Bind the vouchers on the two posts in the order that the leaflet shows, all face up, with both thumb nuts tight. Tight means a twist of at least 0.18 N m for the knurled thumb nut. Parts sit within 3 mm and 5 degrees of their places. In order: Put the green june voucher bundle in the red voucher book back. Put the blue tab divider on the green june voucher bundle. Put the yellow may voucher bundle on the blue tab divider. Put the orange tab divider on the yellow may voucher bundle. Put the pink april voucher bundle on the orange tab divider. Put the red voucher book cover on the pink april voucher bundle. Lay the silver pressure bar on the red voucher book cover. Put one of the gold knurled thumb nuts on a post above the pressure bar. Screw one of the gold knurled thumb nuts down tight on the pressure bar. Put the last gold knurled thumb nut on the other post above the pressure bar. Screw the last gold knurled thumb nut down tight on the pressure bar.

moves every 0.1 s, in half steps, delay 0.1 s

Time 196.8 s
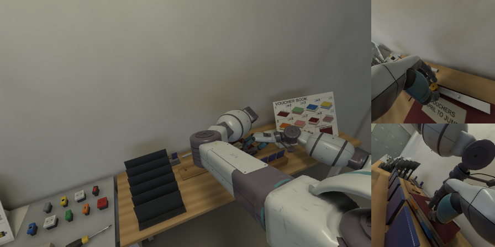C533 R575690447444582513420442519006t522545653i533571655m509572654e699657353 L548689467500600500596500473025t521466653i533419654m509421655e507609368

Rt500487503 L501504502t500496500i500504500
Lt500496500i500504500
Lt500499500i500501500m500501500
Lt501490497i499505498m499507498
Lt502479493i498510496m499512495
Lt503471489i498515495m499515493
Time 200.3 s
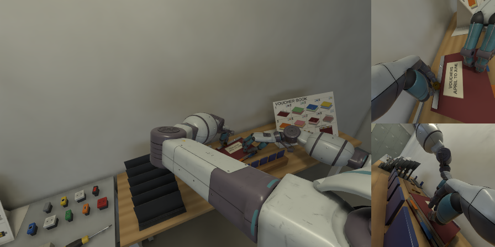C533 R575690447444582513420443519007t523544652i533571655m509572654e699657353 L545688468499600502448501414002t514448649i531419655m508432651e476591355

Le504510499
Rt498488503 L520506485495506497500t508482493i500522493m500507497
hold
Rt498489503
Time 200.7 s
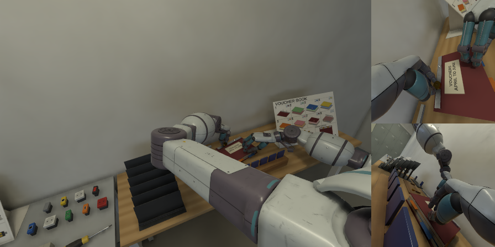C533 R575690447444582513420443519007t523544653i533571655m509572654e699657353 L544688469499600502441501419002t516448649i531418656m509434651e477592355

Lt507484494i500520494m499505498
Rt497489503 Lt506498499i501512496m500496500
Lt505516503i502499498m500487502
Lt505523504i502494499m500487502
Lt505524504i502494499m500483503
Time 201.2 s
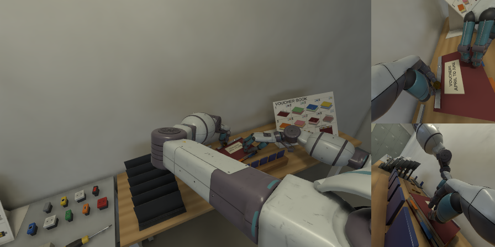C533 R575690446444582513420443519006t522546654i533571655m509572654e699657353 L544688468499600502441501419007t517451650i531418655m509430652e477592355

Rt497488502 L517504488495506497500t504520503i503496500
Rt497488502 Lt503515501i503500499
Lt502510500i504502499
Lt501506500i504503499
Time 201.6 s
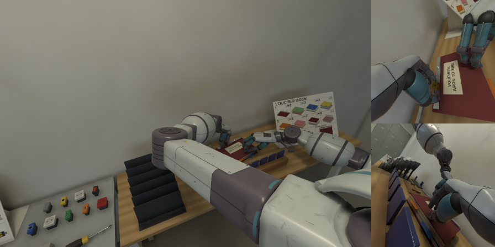C533 R575690446444582513420443519006t522546653i533571655m509572654e699657353 L545688468499600501441500419044t523476653i530409655m509413655e477592355

Rt497488502 L514506491t500501500i505499500m500501500
Lt499486499i503504500m500505499
Rt496488502 L514504491t500474496i502509499m500510497
Lt502465491i502515497m500513495
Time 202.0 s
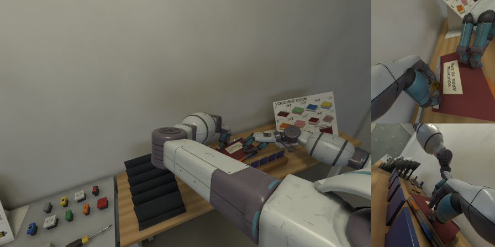C533 R575690446444582513420443519006t522545653i533571655m509572654e699657353 L545688468499600501441500419041t522473653i531408655m509415654e477592355

Lt502476493i502515497m500509497
Lt499513503i503504500m500491503
Rt496488501 Lt499517503i504506500
Lt498519503i504507500
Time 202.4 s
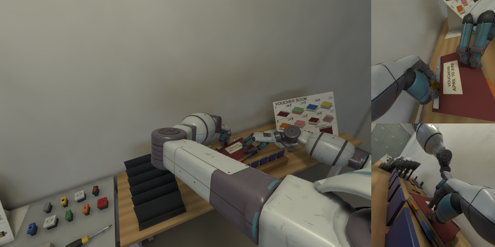C533 R575690446444582513420443519006t521545653i533571655m509572654e699657353 L545688468500600501441501419027t522462652i530409655m509420653e477592355

L514500491t499514501i505506499m500495500
L514494491t499510501i504503499m500496500
L514486491t500502500i504504499
Rt496489503 L514476491t501497500i504504499
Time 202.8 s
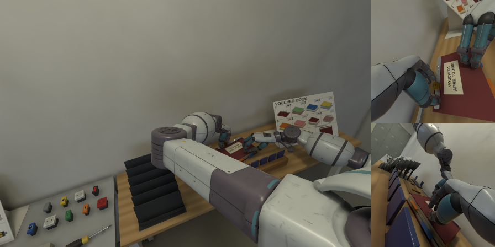C533 R575690446444582513420443519006t521545652i533571655m509572654e699657353 L545687468499600501441500419049t521480654i532409655m509411654e476591355

L512478492t501495499i504504499
L498492501i500498500
L497506503497492499500t500498500i499497500
Rt498489503 L499510503498474501500
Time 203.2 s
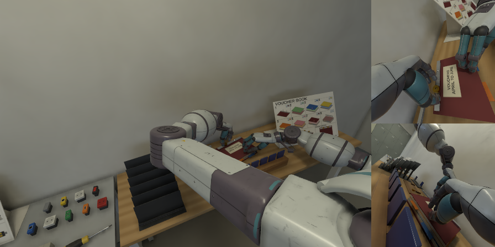C533 R575690446444582513420442519006t520545653i533571655m509572654e699657353 L547684467500600500442500419044t522475653i535411654m509410654e476590355

Rt499489503 L501506502500460500500e492502496
L503502501500454500500e491532486
L500506500501446502500e495550485
Rt498487502 L499500504503436501500
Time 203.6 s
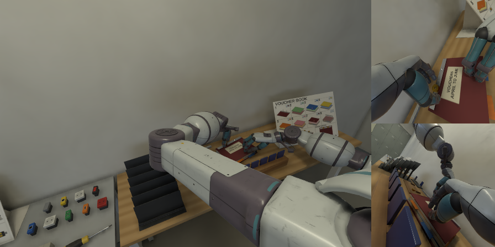C533 R575690446444582513420442519005t521547653i533571655m509572654e699657353 L547684466501600499467499406044t521475653i534410654m509410654e475592354

L499504503503430501500
Rt498487502 L501500504503422503500
L503502503501416504500e547526527
Rt499488502 L503502503501414504500
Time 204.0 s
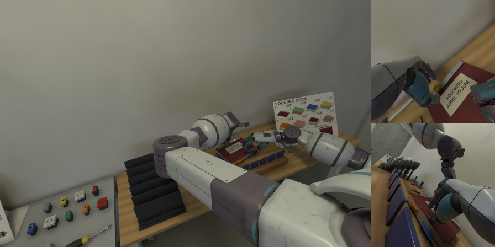C533 R575690446444582513420442519006t521545653i533571655m509572654e699657353 L547684466502600500529499404044t521475653i534410654m509410654e480601355

L503500503501414504500e570522540
L505504503501414504500
L503504503499414504500e588522543
L503504501499414503500
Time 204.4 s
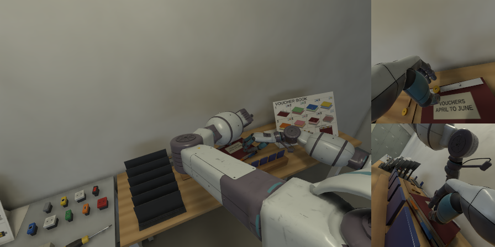C533 R575690446444582513420442519006t521545653i533571655m509572654e699657353 L547684467502600501581499442044t521475653i534410654m509410654e495607363

L503500501499424503500
L502504499497456505500
hold
Rt499487503 L501502502
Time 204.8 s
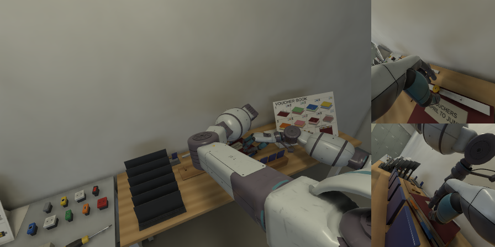C533 R575690446444582513420442519006t521546653i533571655m509572654e699657353 L548684467501600500596500474044t521475653i534410654m509410654e506610367

hold
hold
hold
L499506503t500497500i499501500m500502500e499494503
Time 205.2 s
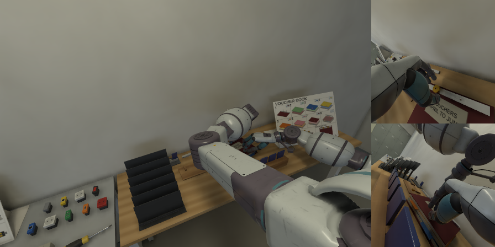C533 R575690446444582513420442519006t521545653i533571655m509572654e699657353 L548684467500600500596500473044t521475653i534410654m509410654e507610368

L499508503t500494500i499504500m500505500
L499514503
L500520500t500495500i500504500m500505500
L500520500t500496500i500504500m500505500
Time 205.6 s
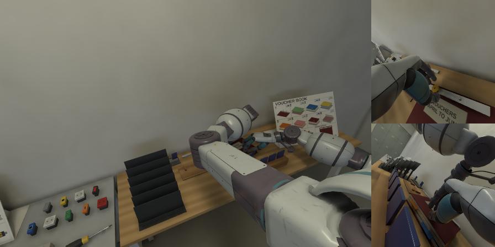C533 R575690446444582513420442519006t521546653i533571655m509572654e699657353 L548686467500600500596500473035t522469653i533414654m509415654e507609368

L501516502t500496500m500505500
L501510502t500496500i500504500m500505500
L501508502t500496500i500504501m500505500
Lt500495500m500505500
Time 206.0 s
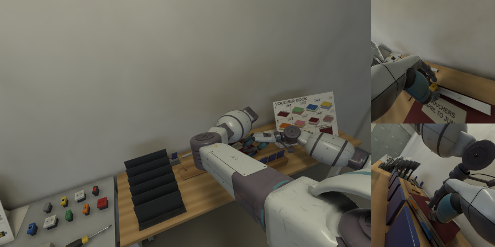C533 R575690446444582513420442519006t521545653i533571655m509572654e699657353 L548689467500600500596500473024t522464653i533418654m509421655e508611368

Lt500495500i500505500m500505500
Lt499500500i500507500m501500500
hold
Rt500487503 Li500503500
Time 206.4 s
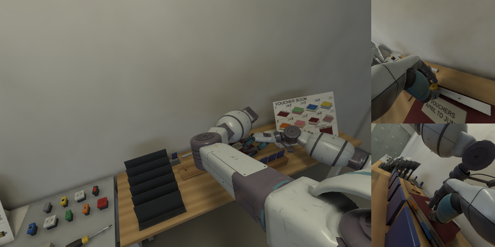C533 R575690446444582513420442519006t521545653i533571655m509572654e699657353 L548689467500600500596500473019t522463654i534424655m509423655e508611368

Lt501487497i499505498m499507498
Lt502475493i498510496m499512496
Lt504467488i498514494m499516493
Lt503469488
Lt502472490m499514494
L499504503499506498500t502470489i497515495m499515494
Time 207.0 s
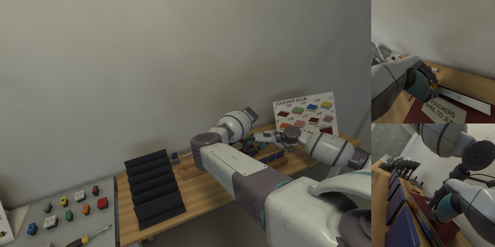C533 R575690446444582513420442519005t522546653i533571655m509572654e699657353 L548689467500600500596500474014t523460653i534425654m509424654e508611368

L499504503499536498500
L498504501499562498500m499515494e430482475
L498504501500548500500t501470488
hold
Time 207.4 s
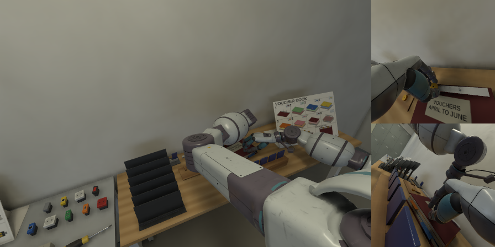C533 R575690446444582514420442519006t521545653i533571655m509572654e699657353 L548689466499600500584500446015t526460654i533424655m509427654e499609364

L499504503499504498500
Rt500487502 Lt497470488i498517494m499512495
L499504503500506500500
L499504504500536500500
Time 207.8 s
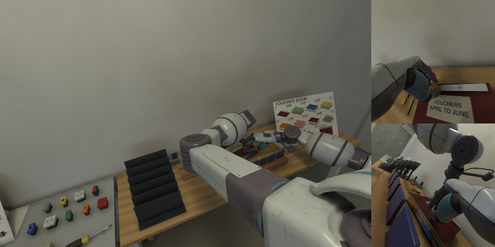C533 R575690446444582513421442519005t522546653i533571655m509572654e699657353 L548689466500600500582500443014t526459653i534424655m508426654e498609364

L497504505499562498500
Rt499486503 L497504503499548498500e453486480
hold
Lt495471489m501509496
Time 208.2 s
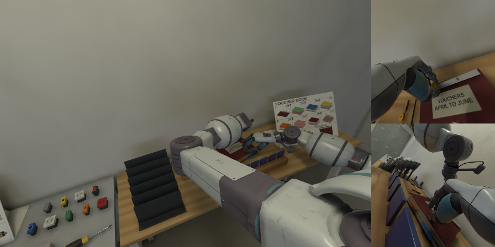C533 R575690446444582514420442519006t521545653i533571655m509572654e699657353 L548689466500600500561500421011t526459653i535425655m508429653e490607360

hold
Rt500487503 L499502504500508500500
L499504504499538498500
L499504504499562498500e453482473
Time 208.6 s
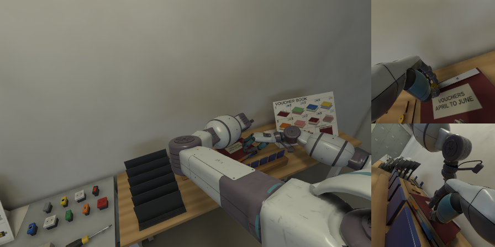C533 R575690446444582513421442519006t521545653i533571655m509572654e699657353 L547689466500600500557500418012t526459653i535425655m509429653e489606360

L499504504499548498500t494471488m500508496
L501504504
hold
L501504504500502500500t493471488
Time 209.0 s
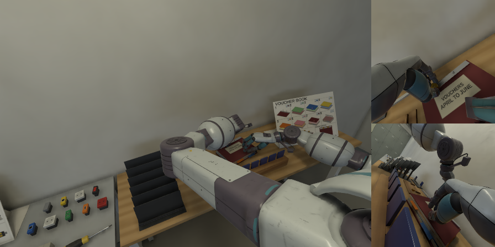C533 R575690446444582513420442519006t521545653i533571655m509572654e699657353 L547689466500600500534500406012t526459653i535425655m509429653e482604356

Rt500487502 L501504504500508500500
L501504504499538498500
L501504502497564499500e467480483
L501504502500548500500
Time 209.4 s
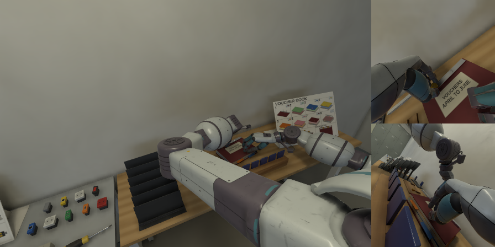C533 R575690446444582513420442519006t521545652i533571655m509572654e699657353 L547689466500600500510500400012t525459653i534423655m509429653e478601354

Rt501487503 Lt492471488i497518493m500506497
L505504503499506498500
hold
L503504503497504499500
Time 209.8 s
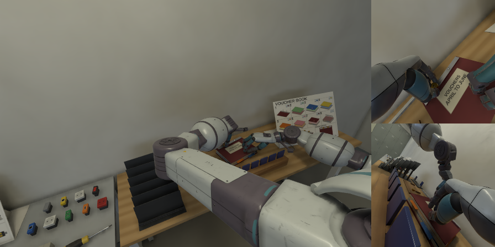C533 R575690446444582513420442519006t522545653i533571655m509572654e699657353 L547689466500600501503501400012t526459653i534422655m509430653e477601353

hold
Lt491471489m500505498
Lt496479493i498515495m500504498
L505504503t497493498i499505499m500501500
Lt500500499i500499500m500499500
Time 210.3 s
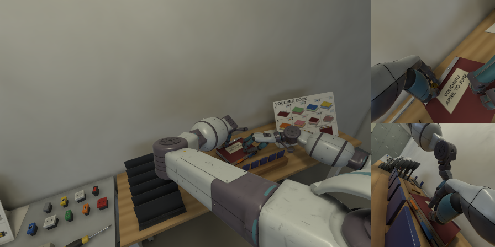C533 R575690447444582513420442519006t522545653i533571655m509572654e699657353 L547689466500600501503501400013t526459653i533422655m508429653e477601353

Lt500501500
Li500498500m500499500
Rt501488503 L505504503t499500500m500498500
Lt499502500i500496500m500496500
Lt498506500i500493500m501489501
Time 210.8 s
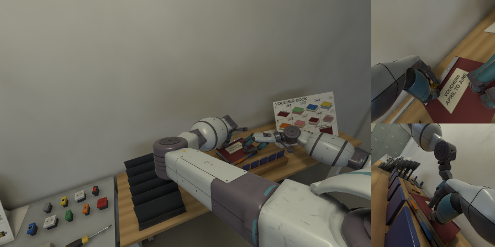C533 R575690447444582513420442519006t522545653i533571655m509572654e699657353 L547689466500600500501500400017t526462653i533420655m508428653e477601353

Lt496511499i500489499m501483501
Rt500487503 Lt496508500m501483501
Lt497504500i500498500m501492501
Li500503500m500500501
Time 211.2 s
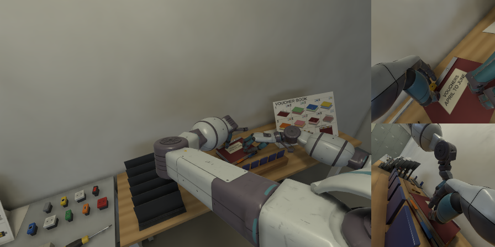C533 R575690447444582513420442519005t522546653i533571655m509572654e699657353 L548689466500600500501500400040t522471653i533410654m509411654e478601353

Lm500504500
Lt500499500
hold
hold
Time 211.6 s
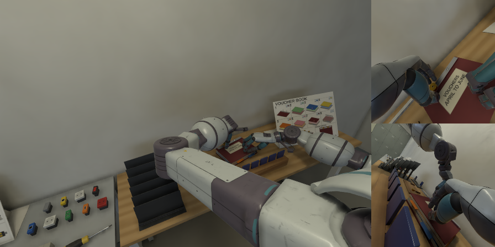C533 R575690447444582513420442519006t522546653i533571655m509572654e699657353 L548689466500600500501500400037t522471653i533414654m509413654e477601353

Rt499487503 L501502502500494500500
L501502502500460500500
L501500502500424500500
L503500501501404502500
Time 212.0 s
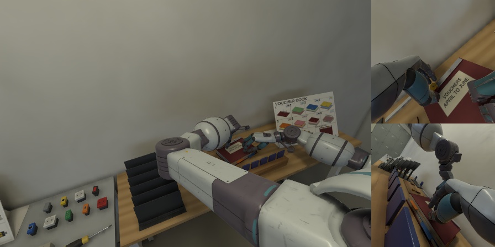C533 R575690446444582513420442519006t521546653i533571655m509572654e699657353 L548689466501600500530499405036t522470653i533414654m509413654e481605355

L501498504501392504500
L503500503499386504500e607530551
Rt499486503 L503500503499386504500
L503500501499416504500
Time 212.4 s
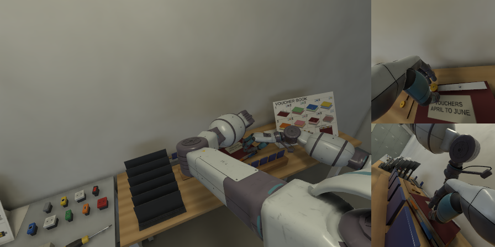C533 R575690446444582513420442519005t522546653i533571655m509572654e699657353 L547688467502600501586498448036t522470653i533414654m509413654e495611362

L503504497497462505500
hold
hold
Rt499485502 L499502503i500499500
